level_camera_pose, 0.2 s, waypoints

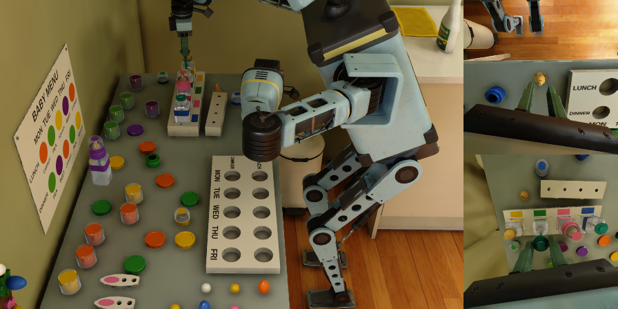R -157 848 1603, 0 100 1, 16 1 -99, 30. L 101 981 1330, 1 100 0, -26 1 -97, 26. Base. Camera 1050, 0 63 78, 100 0 0
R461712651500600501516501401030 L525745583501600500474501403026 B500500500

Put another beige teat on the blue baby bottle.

R460712651500600501516501401020 L525745582
